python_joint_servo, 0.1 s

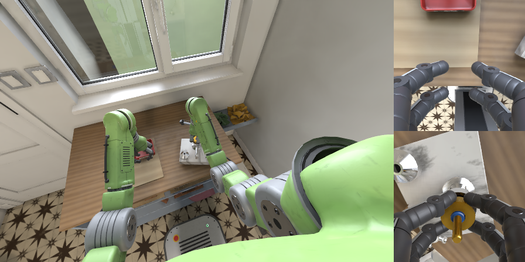R joints -4 17 12 88 109 160 146, 531 -170 118, 0 0 -100, 84 -55 0, 7, tips 22 -10 143, 18 13 145, -18 16 145, -18 -19 146. L joints -12 -21 83 52 117 151 -141, 475 118 190, 0 0 -100, 0 -100 0, 26, tips 18 21 147, 18 -21 147, -18 -21 147, -18 21 147. Torso joints 770. Base. Camera 106 -24 807, 56 -19 -81, -32 -95 0
right.servo_j([-0.064, 0.290, 0.212, 1.542, 1.899, 2.799, 2.548])
right.gripper.move(0.007)
right.move_thumb(0.022, -0.010, 0.143)
right.move_index(0.018, 0.013, 0.145)
right.move_middle(-0.018, 0.016, 0.145)
right.move_ring(-0.018, -0.019, 0.146)
left.servo_j([-0.201, -0.363, 1.448, 0.906, 2.048, 2.637, -2.464])
left.gripper.move(0.026)
left.move_thumb(0.018, 0.021, 0.147)
left.move_index(0.018, -0.021, 0.147)
left.move_middle(-0.018, -0.021, 0.147)
left.move_ring(-0.018, 0.021, 0.147)
torso.move(0.770)
base.move(0.000, 0.000, 0.000)

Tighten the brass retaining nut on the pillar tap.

right.servo_j([-0.062, 0.285, 0.220, 1.542, 1.893, 2.809, 2.538])
right.gripper.move(0.032)
right.move_thumb(0.020, -0.026, 0.146)
right.move_index(0.018, 0.026, 0.147)
right.move_middle(-0.018, 0.025, 0.146)
right.move_ring(-0.018, -0.025, 0.146)
left.move_ring(-0.018, 0.020, 0.147)
